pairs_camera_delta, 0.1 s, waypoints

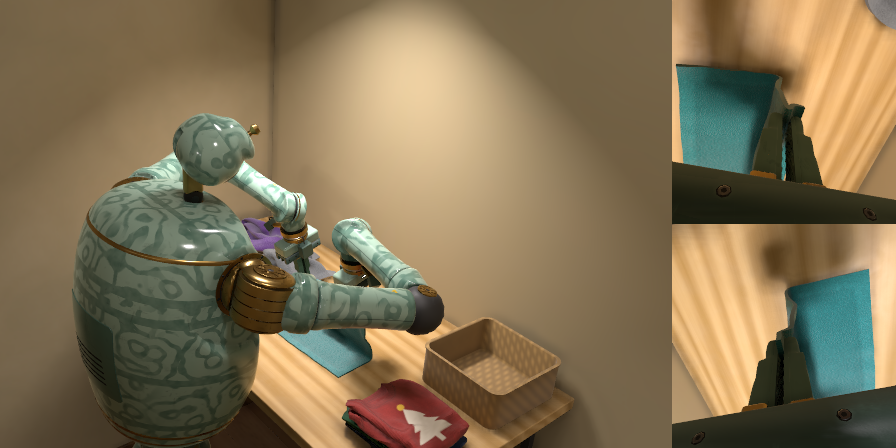R 62 197 1696, 12 82 56, -75 45 -49, 3. L -84 129 1869, 15 81 57, 76 -46 46, 5. Base. Camera 1041, 6 -91 -42

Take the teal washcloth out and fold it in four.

R: position x=-16 y=+8 z=-12 rotation rx=+0.5 ry=+0.4 rz=-0.8 grip=-3 | L: position x=-12 y=+8 z=-9 rotation rx=+1.0 ry=+0.6 rz=-1.0 grip=+2 | base forward=+0 left=-1 turn_left=+0.0
